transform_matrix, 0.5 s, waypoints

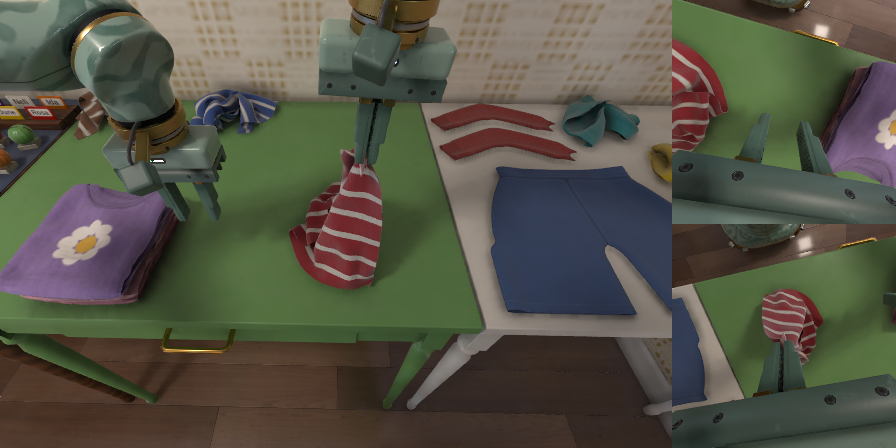R 485 -33 1031, 0 7 -100, 0 100 7, 2. L 488 192 928, 1 -1 -100, 0 100 -1, 33. Base. Head 0 50. Camera 197 1 1247, 64 0 -77, 0 -100 0
right matrix: -1.000 -0.001 0.001 0.485 -0.001 0.997 0.072 -0.033 -0.001 0.072 -0.997 1.031; gripper: 0.002
left matrix: -1.000 0.002 0.010 0.488 0.002 1.000 -0.008 0.192 -0.010 -0.008 -1.000 0.928; gripper: 0.033
base: 0.000 0.000 0.000
head: 0.001 0.873

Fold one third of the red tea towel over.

right matrix: -1.000 0.000 -0.003 0.486 0.000 0.998 0.068 -0.033 0.003 0.068 -0.998 1.033; gripper: 0.000
left matrix: -1.000 0.001 0.009 0.488 0.001 1.000 -0.005 0.192 -0.009 -0.005 -1.000 0.929
